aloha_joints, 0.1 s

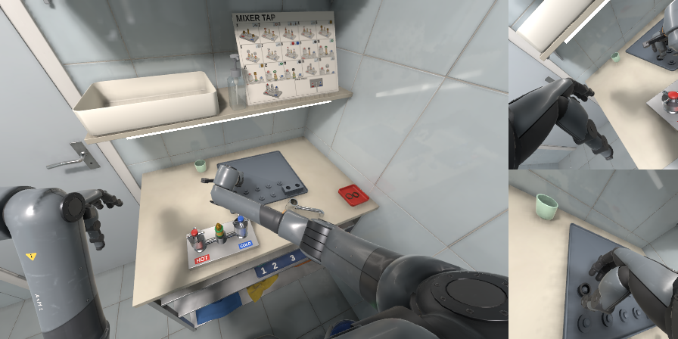R joints 41 11 -45 63 0 -71 76, 687 -78 50, 3 0 -100, 91 -42 3, 42, tips 17 18 123, 26 76 125, 6 76 124, -13 40 66. L joints 11 8 2 138 7 -112 7, 468 267 272, 0 0 -100, -100 0 0, 96, tips 17 13 122, 29 -106 123, 6 -107 125, -18 -107 121. Torso joints 761. Base. Camera 130 -22 681, 71 -19 -68, -26 -96 0
[0.186, 0.136, 0.030, 2.415, 0.116, -1.948, 0.125, 1.00, 0.017, 0.013, 0.122, 0.029, -0.106, 0.123, 0.006, -0.107, 0.125, -0.018, -0.107, 0.121, 0.708, 0.199, -0.793, 1.099, -0.004, -1.247, 1.332, 0.44, 0.017, 0.018, 0.123, 0.026, 0.076, 0.125, 0.006, 0.076, 0.124, -0.013, 0.040, 0.066, 0.761, 0.000, 0.000, 0.000]

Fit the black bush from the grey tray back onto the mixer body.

[0.186, 0.136, 0.030, 2.415, 0.116, -1.948, 0.125, 1.00, 0.017, 0.013, 0.122, 0.029, -0.106, 0.123, 0.006, -0.107, 0.125, -0.018, -0.107, 0.121, 0.709, 0.192, -0.799, 1.074, -0.008, -1.227, 1.340, 0.43, 0.017, 0.018, 0.123, 0.026, 0.076, 0.125, 0.006, 0.076, 0.124, -0.013, 0.040, 0.066, 0.761, 0.000, 0.000, 0.000]
